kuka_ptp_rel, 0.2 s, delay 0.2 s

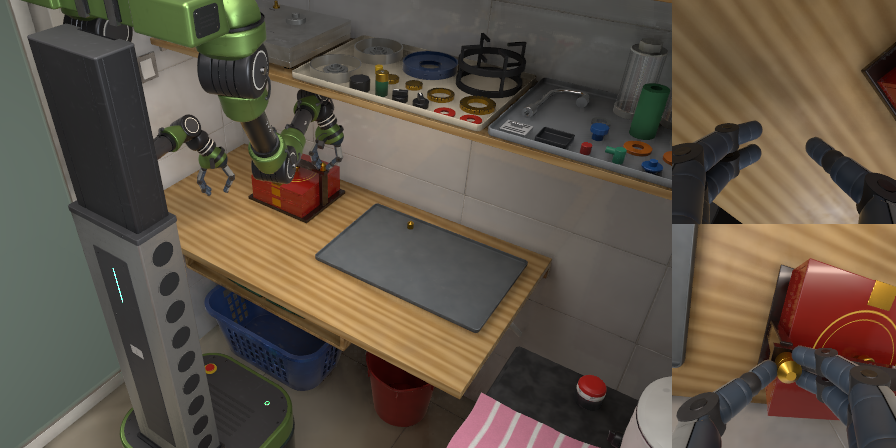R joints -19 23 80 -31 -101 -96, 587 -77 168, -5 16 -99, -33 93 17, 13, tips 0 -14 145, 12 16 146, -12 16 147. L joints 7 -22 116 34 -71 121, 364 198 93, 0 0 -100, 67 -74 0, 38, tips 0 28 146, 12 -27 146, -12 -27 147. Torso joints 753. Base. Camera -796 -1097 1183, 66 47 -59, 57 -82 -1

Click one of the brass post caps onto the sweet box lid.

R: PTP_REL {A1 0.01, A2 0.06, A3 -0.11, A4 0.01, A5 0.04, A6 0.01}
R: GRIP(32.4)
R: SET_thumb({thumb_x 0.0, thumb_y -7.6, thumb_z 0.0})
R: SET_index({index_x 0.0, index_y 6.6, index_z 0.1})
R: SET_middle({middle_x 0.0, middle_y 7.1, middle_z -0.8})
L: PTP_REL {A1 0.00, A2 0.06, A3 -0.05, A4 -0.01, A5 -0.02, A6 0.01}
L: GRIP(37.4)
